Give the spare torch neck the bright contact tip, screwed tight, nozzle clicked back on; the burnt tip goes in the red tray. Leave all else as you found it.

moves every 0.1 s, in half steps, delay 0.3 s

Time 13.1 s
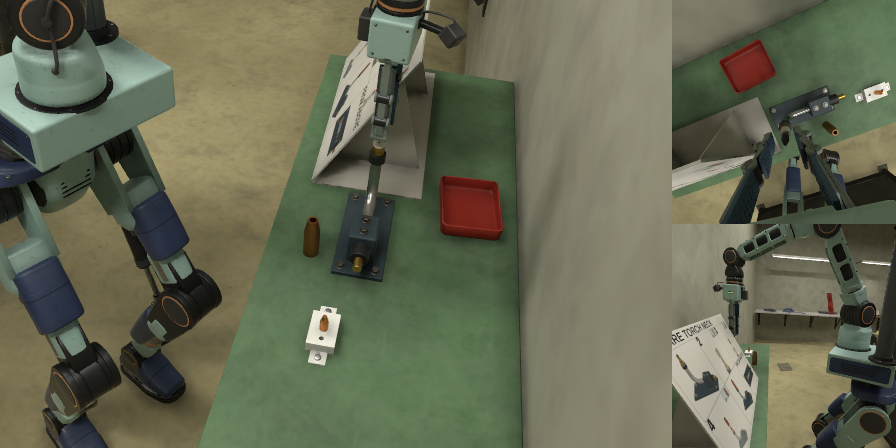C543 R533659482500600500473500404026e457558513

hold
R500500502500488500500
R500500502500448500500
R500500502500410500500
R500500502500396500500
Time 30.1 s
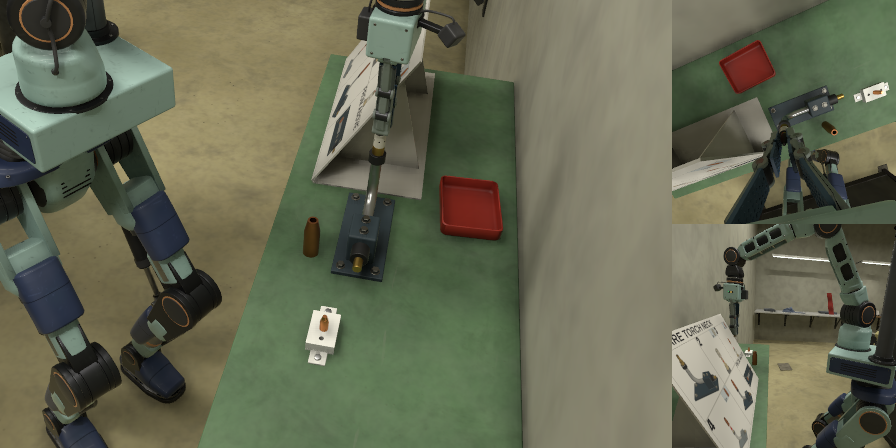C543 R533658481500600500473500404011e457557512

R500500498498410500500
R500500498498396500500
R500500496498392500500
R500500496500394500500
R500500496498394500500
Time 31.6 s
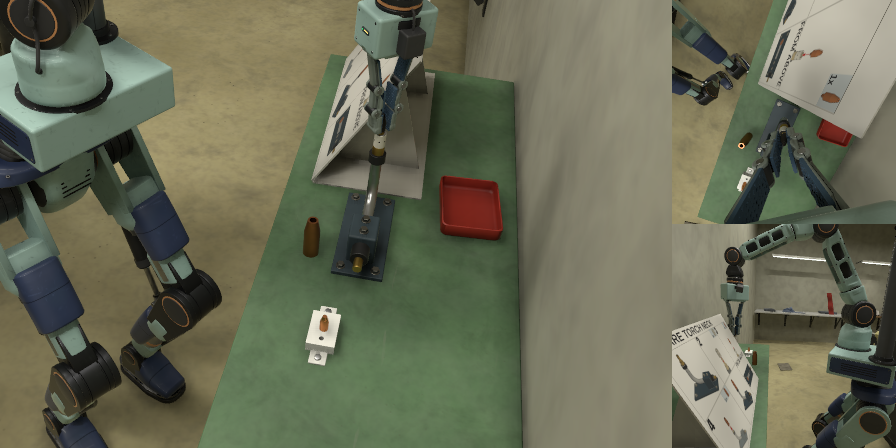C543 R533658482499600500576501565011e453555498

R507500495498392498500
R506500497498394498500
R506500497498394498500
R506500497500392498500
R508500499500392498500
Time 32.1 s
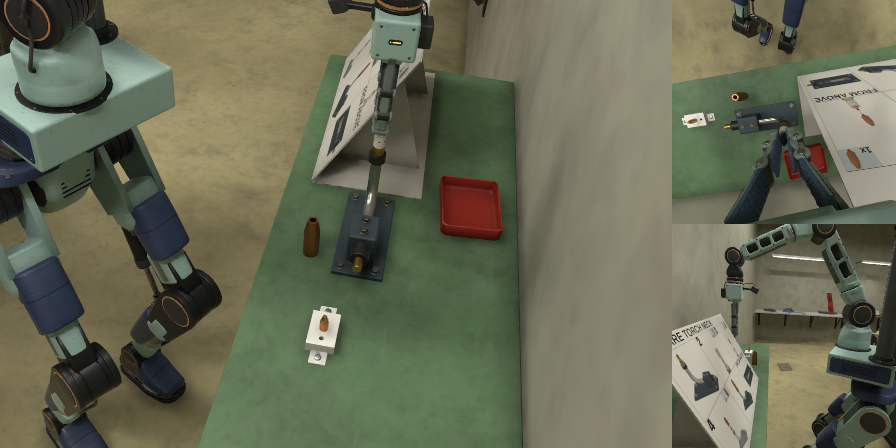C543 R533658481499600500487500599011e452556493

R506500499498392498500
R506500499500394498500
R506498499500392498500
R506498501500392498500
R506498501500394498500
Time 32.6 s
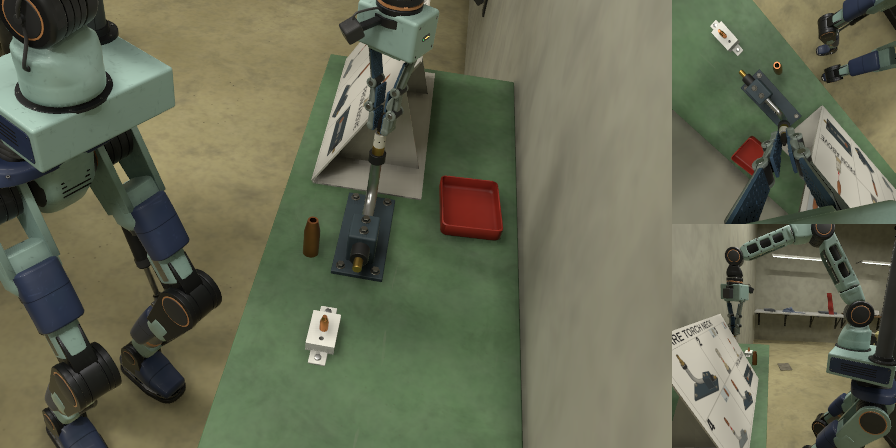C543 R533658481499600500409499542011e452556488

R506496501500392498500
R504496500500392498500
R504494500500394498500
R504494500500392498500
R504494500500394498500
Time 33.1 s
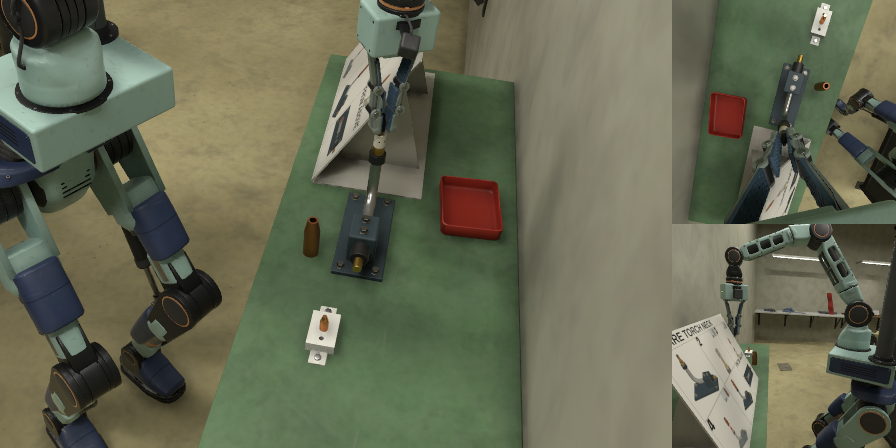C543 R533658481499600500415499447011e451557482

R502492498500408498500
R502492498500446498500
hold
hold
R502492498500500500515
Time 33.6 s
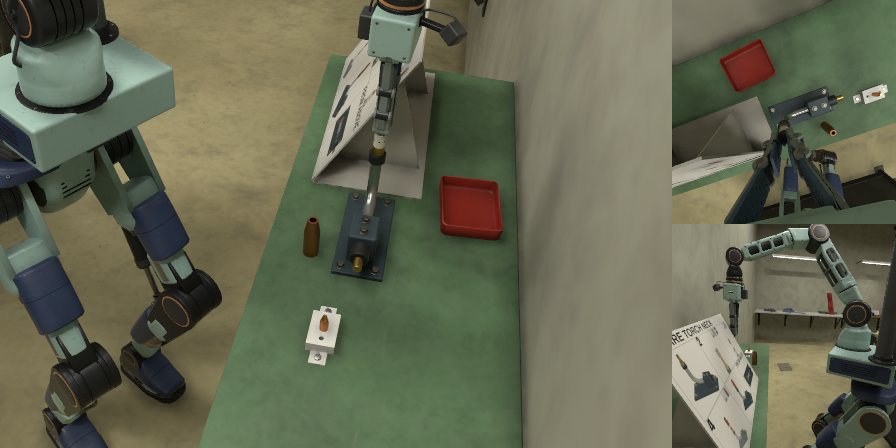C543 R533658481500600500482500402011e450559477

R502492498500500500510
hold
hold
R500502500500502500500
R500502500500532500500
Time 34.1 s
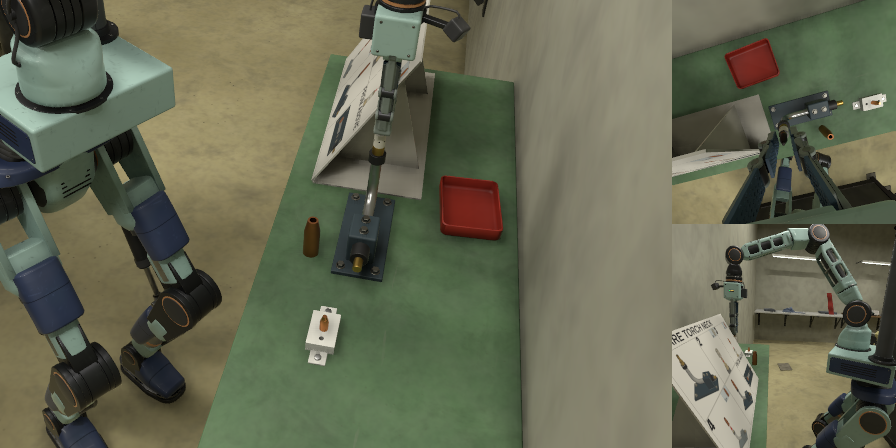C543 R534657481500600500484500401021e450559476

R500500500500576500500
R500500502500600500500
R500500502500604500500
R500500500500606500500
R500500500500606500500
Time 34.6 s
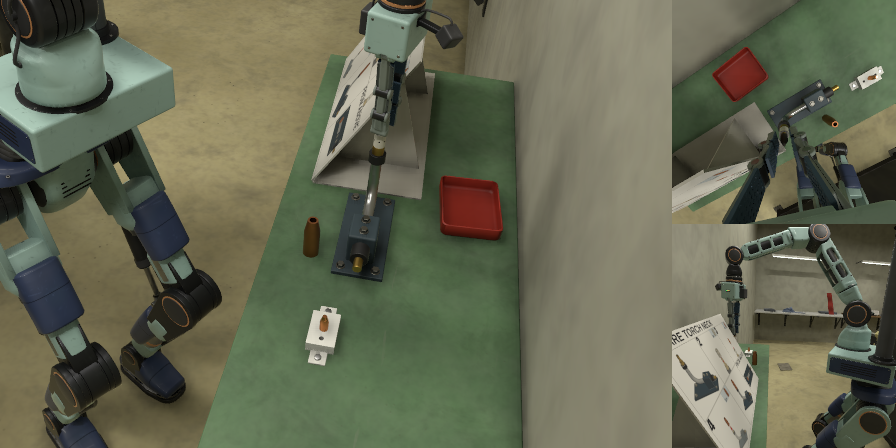C543 R534657481500600500441500419021e451558480

R500500500500606500500
R500500500500606500500
R500500500500606500500
R500500500500604500500
R500500500500604500500
